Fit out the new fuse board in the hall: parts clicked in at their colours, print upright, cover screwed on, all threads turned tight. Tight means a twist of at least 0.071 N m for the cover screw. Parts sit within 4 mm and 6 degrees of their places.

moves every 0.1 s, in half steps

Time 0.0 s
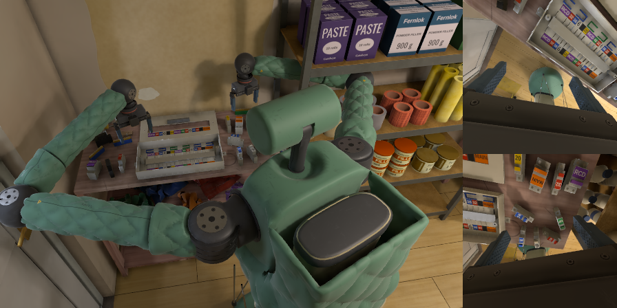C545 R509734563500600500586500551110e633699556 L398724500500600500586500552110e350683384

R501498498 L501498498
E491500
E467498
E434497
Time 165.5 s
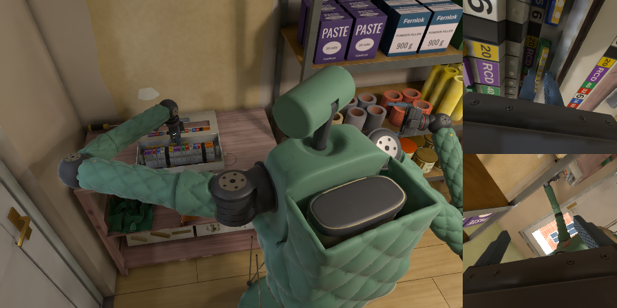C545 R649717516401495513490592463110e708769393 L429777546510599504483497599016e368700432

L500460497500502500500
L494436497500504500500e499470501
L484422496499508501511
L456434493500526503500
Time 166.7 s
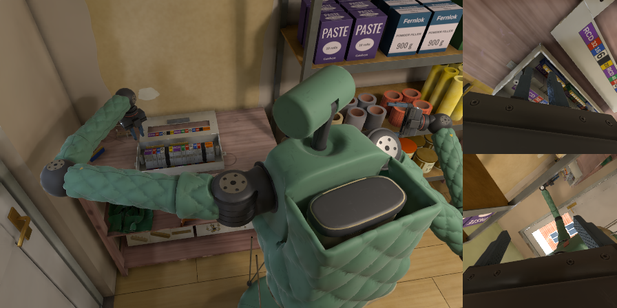C545 R649717516401495513490592463110e708769393 L380760540505600496579498562027e364692417

L364496482503588503500
L370498482503586503500
L369496483503586503500
L376498485503582503500e500498506
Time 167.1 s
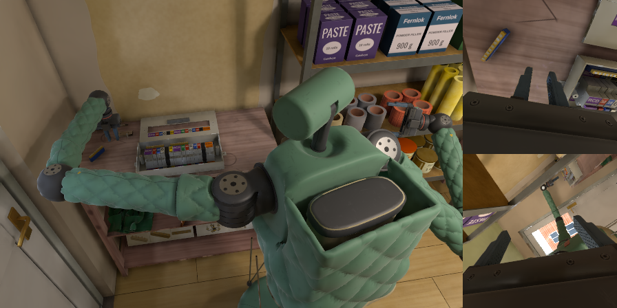C545 R649716516401495513490592463110e708769393 L352760536502600496600498503027e363692413

Re500492503 L380498486503578503500e501496507
L407496491504564501500e501500513
L438498494504544501500
L469498497503524503500
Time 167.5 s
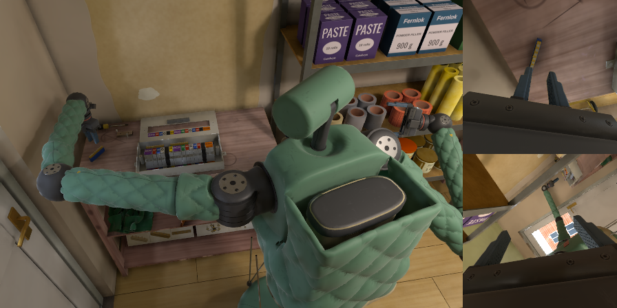C545 R649717516401495513490592463110e708769393 L331761534501600498591498459027e363692413

L490494498
L501494501501502501500
L503496500
hold
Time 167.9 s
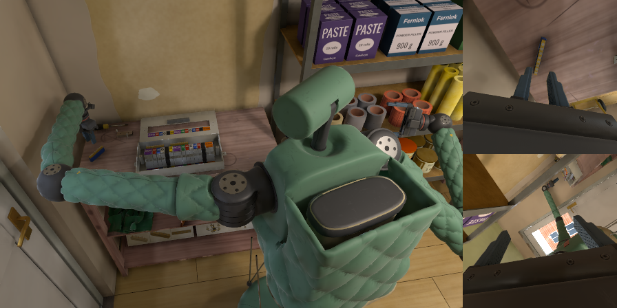C545 R649716516401495513490592463110e708769393 L329760534500600499589500455027e363692413

L503506500
L501518504503502500500
L501540504
L501560501
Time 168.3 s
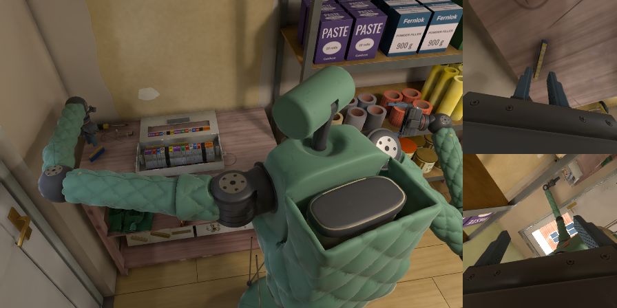C545 R649716516401495513490592463110e708768393 L329767534500600500589500454027e363694414

L503566500
L501556499500500500493e504518516
L503536497
L503514497500500500479
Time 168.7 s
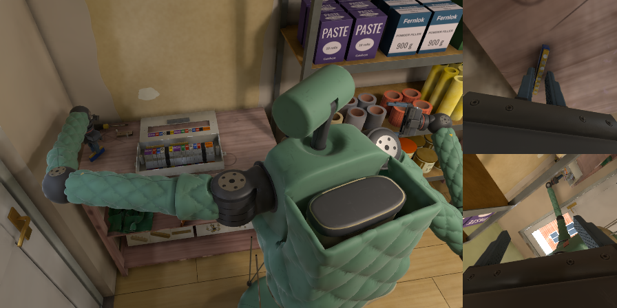C545 R649716516401495513491592463110e708768393 L329778535500600500589500454010e364697415

hold
L501498499
hold
hold
L503484500
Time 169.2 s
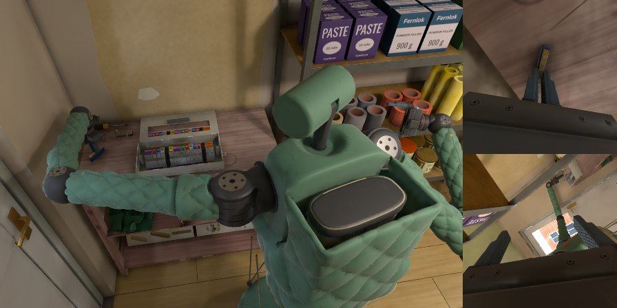C545 R649717516401495513490592463110e708768393 L329778534501600500589499454007e364698416

L503464500
L503430500
L503398497e499468493
L520398500501504501500e497466497
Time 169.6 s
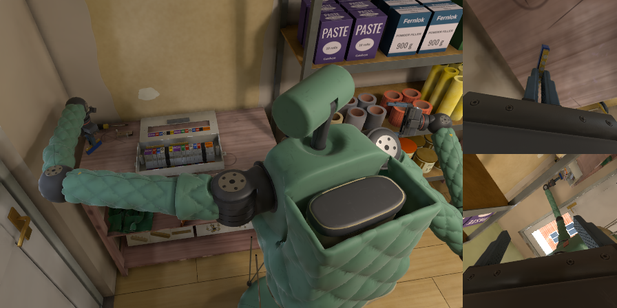C545 R649716516401495513491592463110e708768393 L329766535500600500589500454007e363694414

L545422503500510500500e499474499
L583460511500516500500e500490497
L613482515500522500500e500496506
L636494515500528500500e500498508
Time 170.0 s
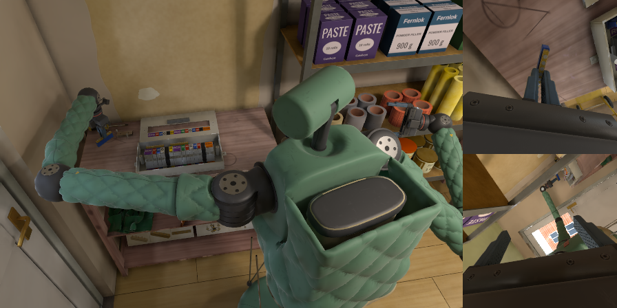C545 R649716516401495513490592463110e708768393 L348756537499600500582501442007e363690412

L643496514499530499500
L643496514499530499500
L643496517500530497500
L643498517501530499500e507500541
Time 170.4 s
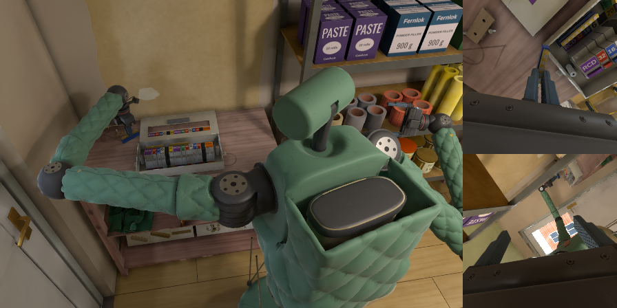C545 R649717516401495513490592463110e708769393 L378756540500600500567500426007e363691414

L646496517500530500500e508496545
L644496516500530500500e511500554
L641498515499528499500e512506558
L643498517500530497500e516500568
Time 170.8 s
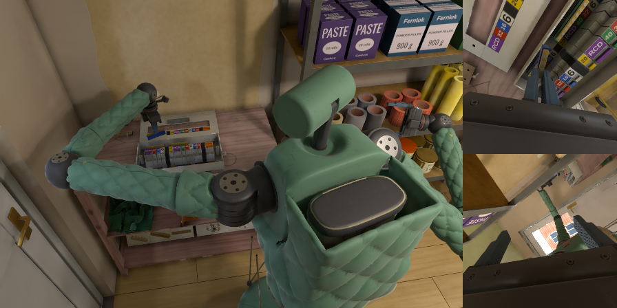C545 R649717516401495513490592463110e708768393 L408756544500600500550500413007e365690424

L644498516500530500500
L641494515500530500500
L644496516500530500500e529504587
L636498515501528499500e533500588
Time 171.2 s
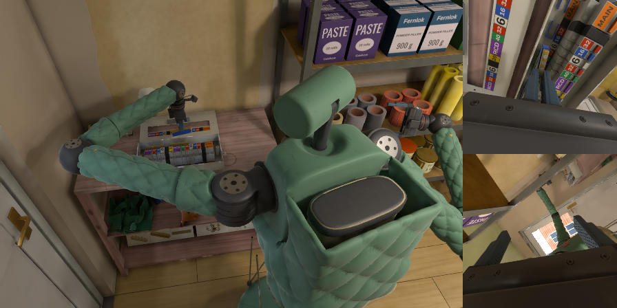C545 R649717516401495513490592463110e708768393 L438755548500600500530500405007e370691439

L634498514501528499500e537500589
L606496511500522497500
L572494508499516499500
L534498500500508500500
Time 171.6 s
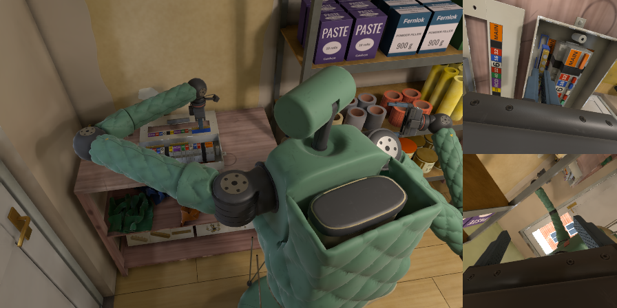C545 R649717516401495513490592463110e708769393 L458755551500600500516500401007e376691454

hold
hold
hold
hold
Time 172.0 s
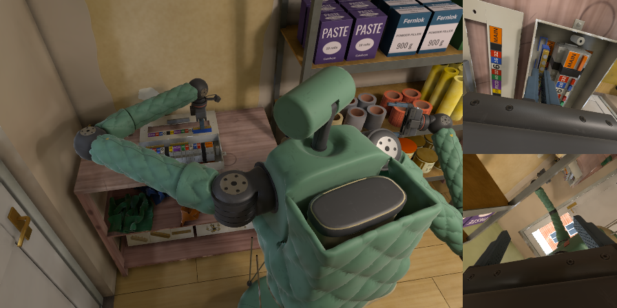C545 R649717516401495513490592463110e708769393 L458755550500600500515500401007e376691455

hold
hold
L497498497
hold
hold
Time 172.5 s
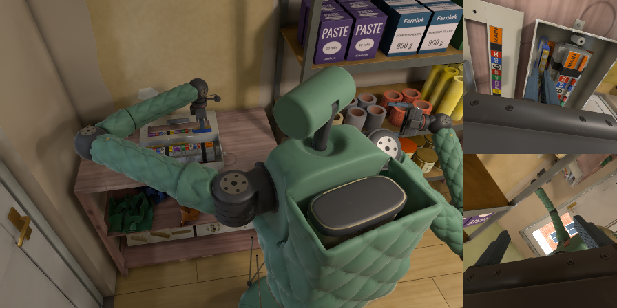C545 R649717516401495513490592463110e708769393 L458756550500600500515500401007e376691455

hold
L500514497507500499500
L501532496514500497500
L500554494517500497500
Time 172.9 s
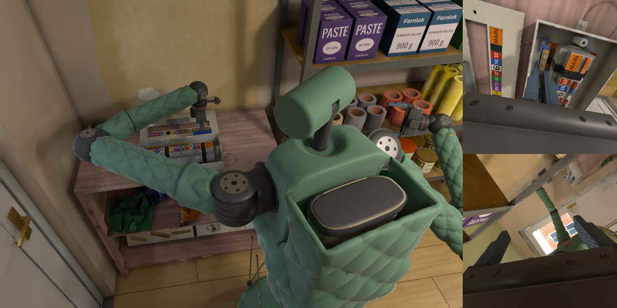C545 R649717516401495513490592463110e708769393 L458759550501600505515504401007e375693453

L499564493518500499500
L499564493513500499500e495534483
L499554496507500499500e500526494
L501538499e503518503
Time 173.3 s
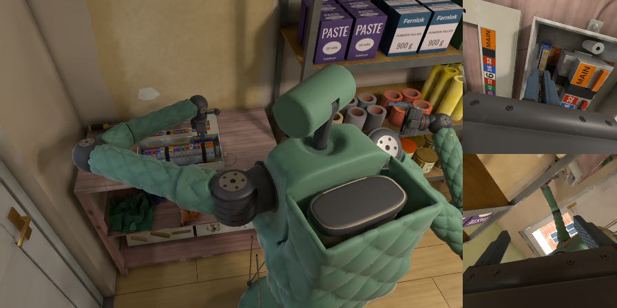C545 R649716516401495513490592463110e708768393 L458772550502599514515513402007e374700449

L500524497e501516501
L497508494e499502499
L493502490e497502494
L493502493493500501500e503504506
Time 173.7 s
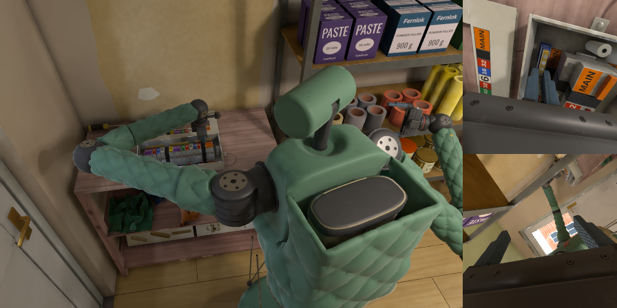C545 R649717516401495513490592463110e708769393 L458776549501599514515514402007e374701448

L496502499484500501500e511498526
L497502503480500503500
L499506501482500501500
L499512501490500501500
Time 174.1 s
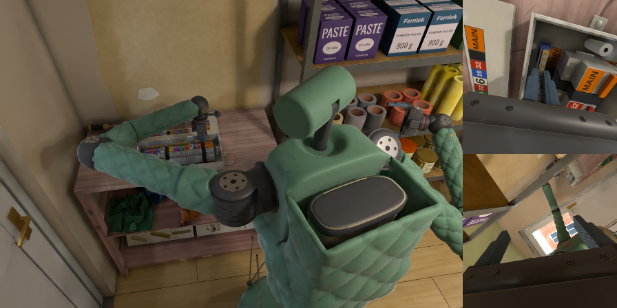C545 R649717516401495513490592463110e708769393 L458776550501600502515502401007e376701454

L499520499496500501500
L499528496
L500536497
L499536496
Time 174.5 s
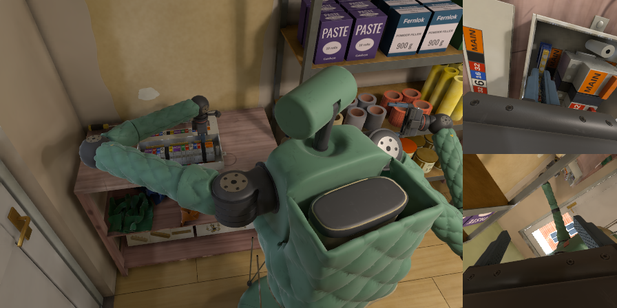C545 R649717516401495513490592463110e708768393 L458777550500600501515501401007e377701455

hold
hold
hold
L499518496
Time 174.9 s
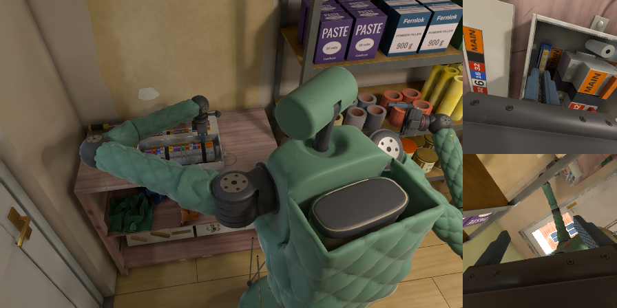C545 R649717516401495513490592463110e708768394 L458777550500600501515501401007e377701456

L499504496500500500510
L500500497500500500509
hold
hold
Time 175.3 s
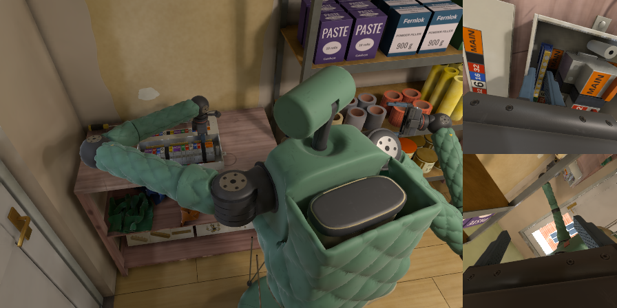C545 R649717517401495513490592463110e708769393 L458778551500600500515500401016e377702456

L500488494
L499476496
L499460499e499480501
L494436503e499468501
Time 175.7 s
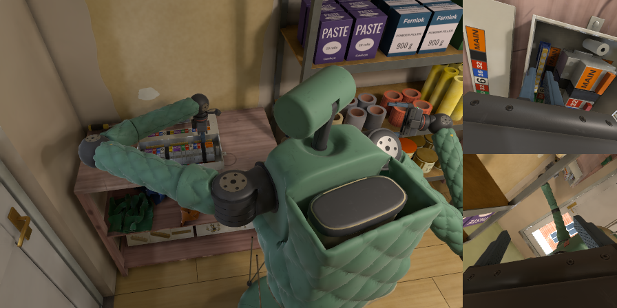C545 R649717516401495513490592463110e708768393 L458773550500600500515500401016e377699455

L489418508500498500520e499462501
Re504502507 L473436529e504472510
L451462556e510482521
L431484581
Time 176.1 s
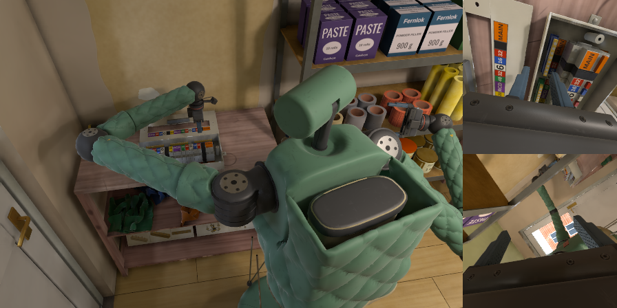C545 R649717516401495513490592463110e708769393 L453761557500600500516500401036e377693456

L417490598
L411498604
L413500600e529500550
L417500598
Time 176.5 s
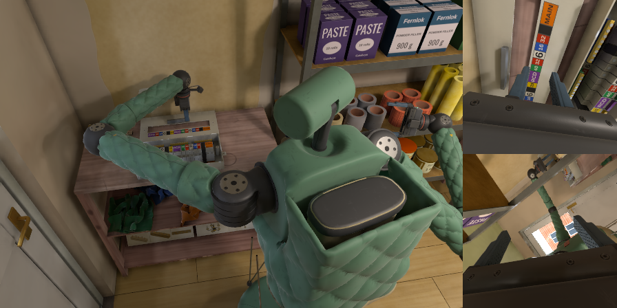C545 R649717516401495513490592463110e708769393 L435760578501600500516499401036e381693464

L423498590501500501500
L440500570
L460500545
L481498518
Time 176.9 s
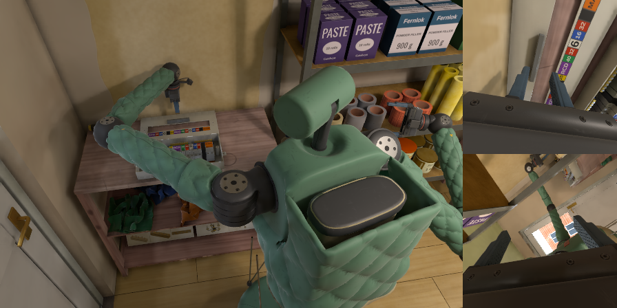C545 R649717516401495513490592463110e708769393 L422760594501600499516499401036e387694472

hold
hold
hold
L499512499e507500510
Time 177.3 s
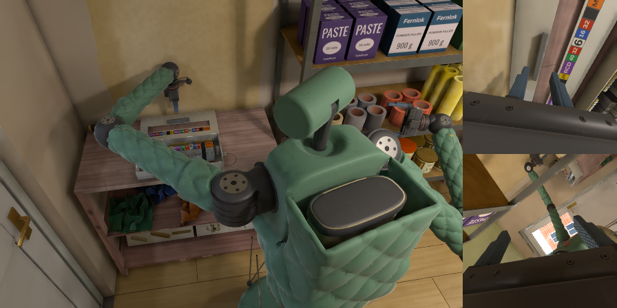C545 R649717516401495513490592463110e708769393 L422760594500600500516500401036e387694473

L497528497499502501500e510512513
L497552497e510524510
L499570496
L499572496
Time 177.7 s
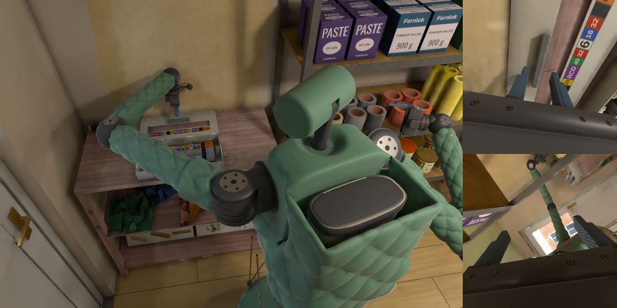C545 R649717516401495513490592463110e708769393 L421770594500600499515499401036e388697474

L500556497503500500488
L499530499
L500514497500500500464
hold
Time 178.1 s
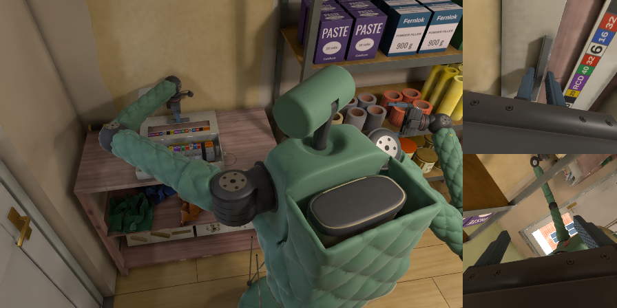C545 R649717516401495513490592463110e708769393 L421779594500600500515500401012e389702474

hold
hold
L500496497
L500478497
L500452497
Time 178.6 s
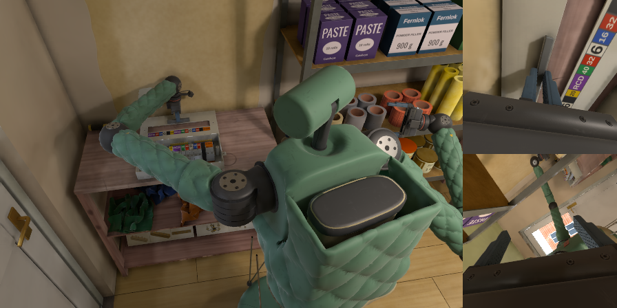C545 R649717516401495513490592463110e708769393 L422778594500600500515500401012e389702474

L500410497e499462501
L500382492e496448499
L503398466e485456481
L506434435e471472459
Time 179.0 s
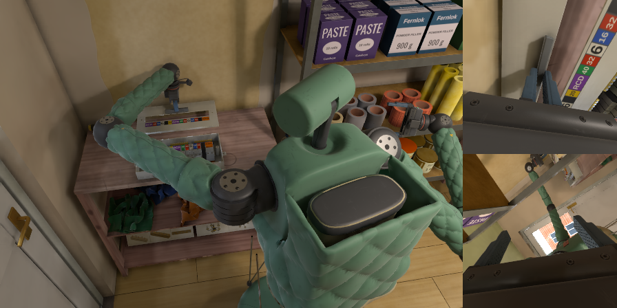C545 R649717516401495513490592463110e707768392 L422761593499600500515500401012e386693471

L512470398e455488429
L515486370e447494409
L518494353e446498396
L521498350e451502396
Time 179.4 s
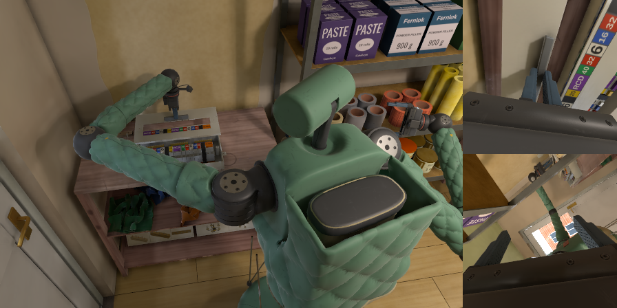C545 R649717516401495513490592463110e707768392 L425756567499600501515501401012e375690452

L523496352e457500396
L521496362e466502405
L515496393e477502428
L509496432499500499500e488504456
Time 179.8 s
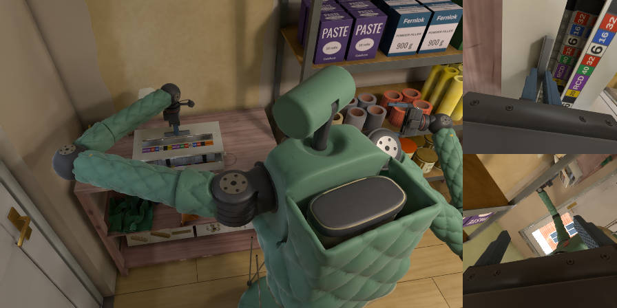C545 R649717516401495513490592463110e708769393 L429756540499600501515501401012e367690431

L506498466e495502480
Le500498500
L501496496
hold
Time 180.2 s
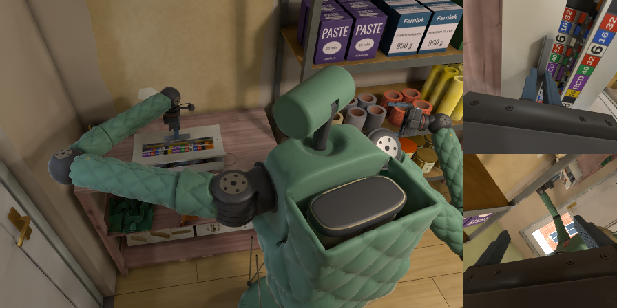C545 R649717516401495513490592463110e708769393 L430756536500600500515500401012e366690428

hold
hold
hold
hold
